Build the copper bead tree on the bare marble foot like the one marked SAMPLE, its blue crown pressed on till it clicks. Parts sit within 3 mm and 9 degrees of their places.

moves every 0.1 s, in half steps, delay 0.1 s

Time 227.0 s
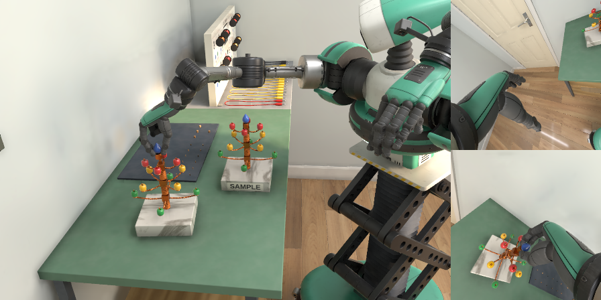C528 R449622486500600501401499516009t515536625i524560625m506560625r489543556l478542551e512597555 L572588418501600500587499550096t515512623i521394624m504394625r487393622l472396602e647597399

R500506500
R500506500
R501508502
R501508502
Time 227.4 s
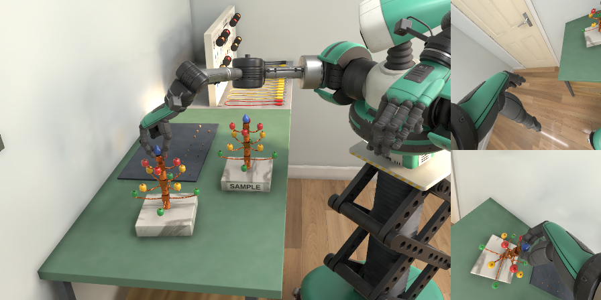C528 R449624486499600500401499516009t515536625i524560625m506560625r489543556l478542551e512597556 L572588418501600500587499550096t515512623i521394624m504394625r487393622l472396602e647597399

R500508500
R500506500
hold
R500500500
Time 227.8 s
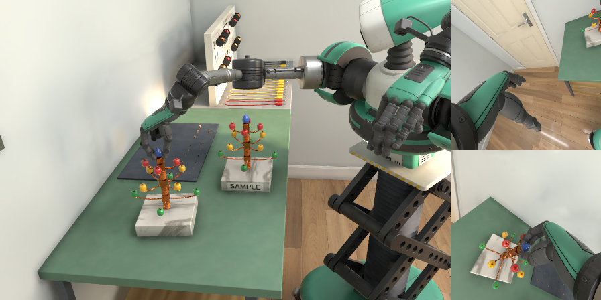C528 R449626486499600500401499516009t515536625i524560625m506560625r489543556l478542551e512598556 L572588418501600500587499550096t515512623i521394624m504394625r487393622l472396602e647597399

hold
hold
R500502500
R502506499
R500510500t502516495i498492498
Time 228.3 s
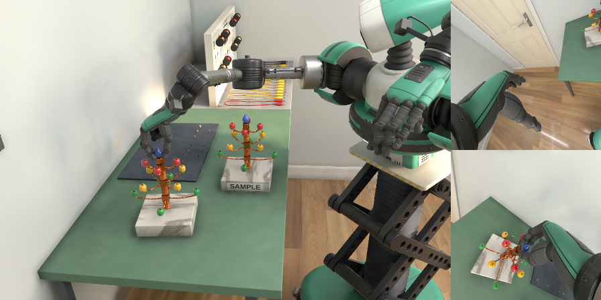C528 R450626486499600500401499516009t515536625i524560625m506560625r489543556l478542551e512598556 L572588418501600500587499550096t515512623i521394624m504394625r487393622l472396602e647597399

R500512500t501515495
R500516500t502517494i498491497
R500518500t502519493m500491496
R498522501t502521492i498489496m500490496
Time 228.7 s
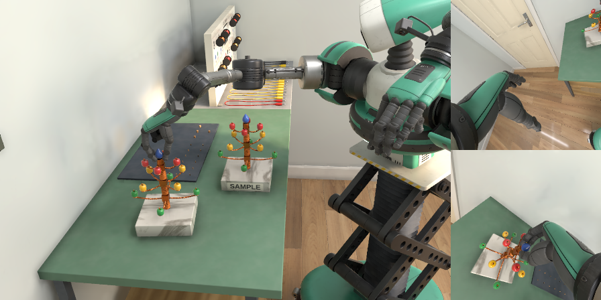C528 R450627486499600500401499516009t515536625i524560625m506560625r489543556l478542551e512599557 L572588418501600500587499550096t515512623i521394624m504394625r487393622l472396602e647597399

R498524501t502520492
R498524501
R498522499
R498514499t502521492i498490497
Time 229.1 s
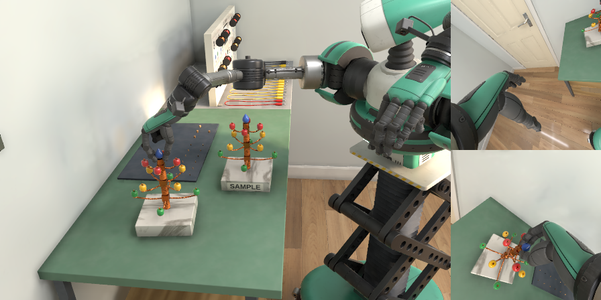C528 R450627486498600500401498516009t515536624i524560625m506560625r489543556l478542551e511599557 L572588418501600500587499550096t515512623i521394624m504394625r487393622l472396602e647597399

R498504499
R498504501
hold
hold
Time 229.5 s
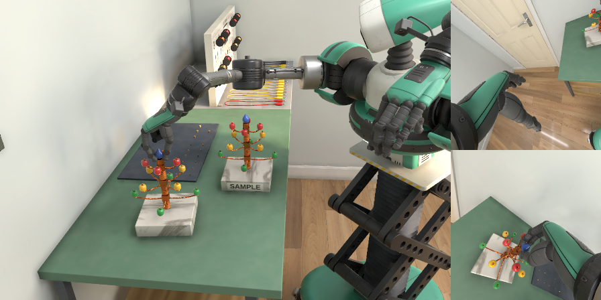C528 R450627486499600500401499516008t515536624i524560625m506560625r489543556l478542551e512599557 L572588418501600500587499550096t515512623i521394624m504394625r487393622l472396602e647597399

R498500501t502518493i498492497m500491496
R498496501t502514496i499494498m500493497
R499494498t501511497i499495499m500495498
R500490500t501509497i499497499m500497498
R500488500t501509497r500500501
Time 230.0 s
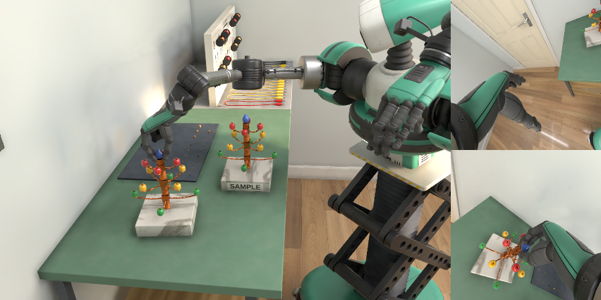C528 R450627486499600501401499516009t515535625i524560625m506559625r489543556l478542551e512599556 L572588418501600500587499550096t515512623i521394624m504394625r487393622l472396602e647597399

R500486500t501508498i499498499m500498499l501499501
R500484500t501507498r500500502l501499502
R500482500r500499502l501499502
Rt501507498i500498499m500498499r500499503l501499502
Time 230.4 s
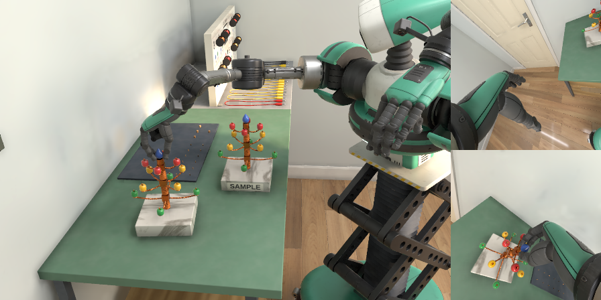C528 R450626486500600501401500516012t515533625i524561626m506560626r490542557l478541552e512598556 L572588418501600500587499550096t515512623i521394624m504394625r487393622l472396602e647597399

Rl501499502
R502490499500500500500t501508498r500500502
R502492499l500500501
Rt501508498r500500501l500500501
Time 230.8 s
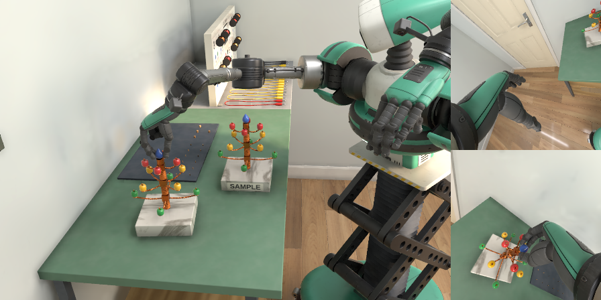C528 R449625486500600501401500516015t514532625i524562626m506561626r490541560l479540555e512598556 L572588418501600500587499550096t515512623i521394624m504394625r487393622l472396602e647597399

hold
Rr500499501
Rl501500501
Rt501506499i499498500m500498499r500500501
Rt500502500i500499500m500499500r500501500l500500499
R502492499t500499500i500501500m500501500l500500499
Rm500501500r500500499
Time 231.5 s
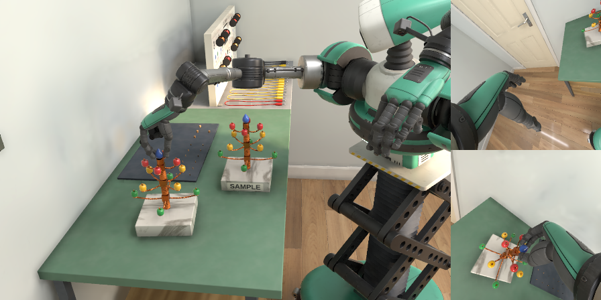C528 R449624486500600500401499516016t514531626i524563626m506562627r490541562l478540555e512597556 L572588418501600500587499550096t515512623i521394624m504394625r487393622l472396602e647597399

R502496501t500498499i500502499m500502499
R501486502t500497500i500503500
R501468502t500493500i500506500m500505500r500500501l500500501
R507448504t501490499i500510500m500509499r500500502l500500502
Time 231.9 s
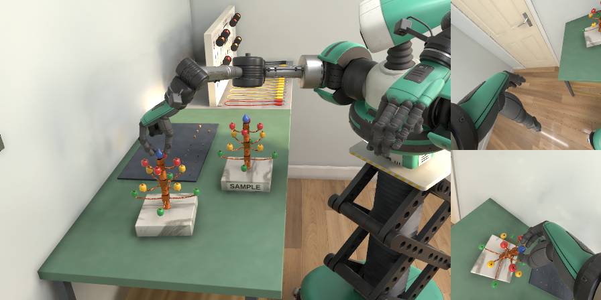C528 R449621486500600500401500516021t514529625i524565625m506564626r490541561l478540555e512596555 L572588418501600500587499550096t515512623i521394624m504394625r487393622l472396602e647597399

R518436512t501488499i500513500m500512499
R540440530t501492499i500508500r500500502l500500502
R562454549t500496500i499503500r500500502
R573468558r500500502l501500502
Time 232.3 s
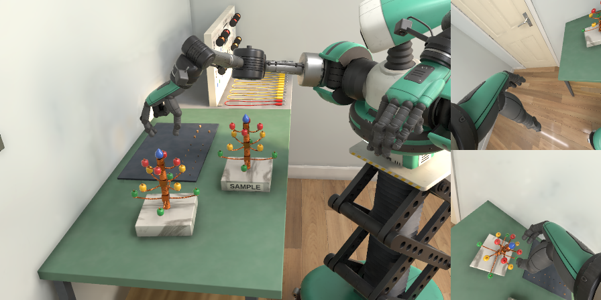C528 R456609490499600500401499516045t515517624i524577625m506577625r490541563l478540557e512591558 L572588418501600500587499550096t515512623i521394624m504394625r487393622l472396602e647597399

R575480560e503490574
R571486552r500499501e508480571
R563488544r500499501l500499501e513470561 Le500500500
R545496533e513474546
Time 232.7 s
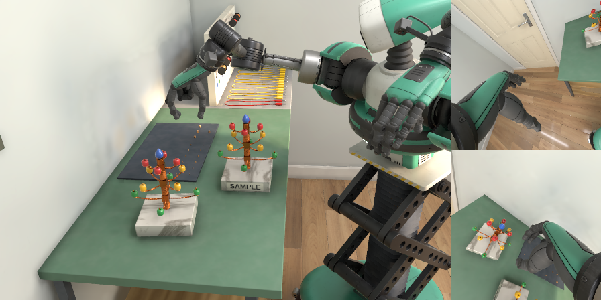C528 R469605501499600500401499516046t515517625i523577625m506577625r490541565l479540559e513589574 L572588418501600500587499550096t515512623i521394624m504394625r487393622l472396602e647597399

R529492523e513472532 Le511490501
R518500513
hold
hold
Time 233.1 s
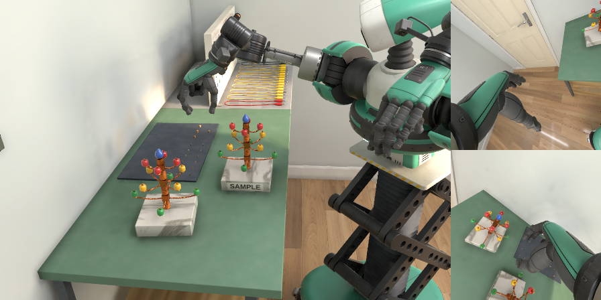C528 R477604506499600500401499516046t515517625i523577625m506577625r490540566l478539560e515585581 L572588418501600500587499550096t515512623i521394624m504394625r487393622l472396602e648596399

hold
hold
hold
hold
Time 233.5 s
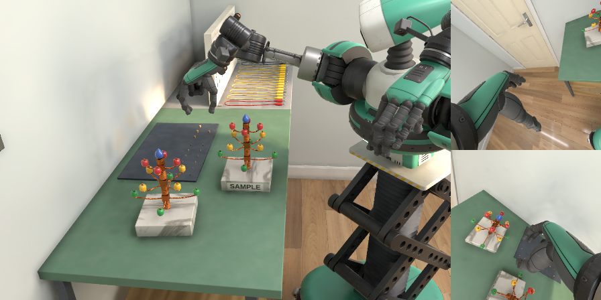C528 R477604506500600500401500516046t515517625i523577625m506577625r490540566l478539560e515584581 L572588418501600500587499550096t515512623i521394624m504394625r487393622l472396602e648596399

hold
hold
hold
hold
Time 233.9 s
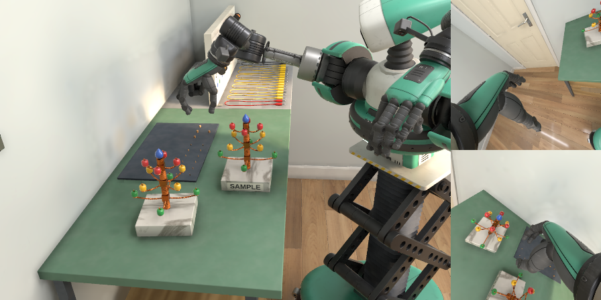C528 R477604506500600500401500516046t515517625i523577625m506577625r490540566l478539560e515584581 L572588418501600500587499550096t515512623i521394624m504394625r487393622l472396602e648596399

hold
hold
hold
hold
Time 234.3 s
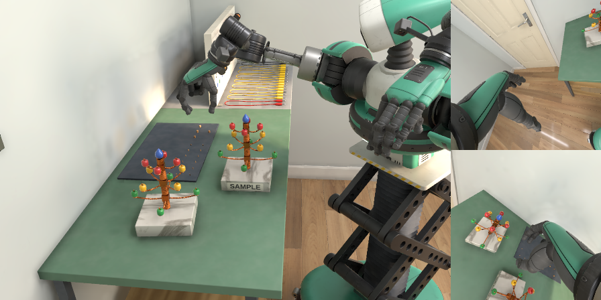C528 R477604506500600500401500516046t515517625i523577625m506577625r490540566l478539560e515584581 L572588418501600500587499550096t515512623i521394624m504394625r487393622l472396602e648596399

done
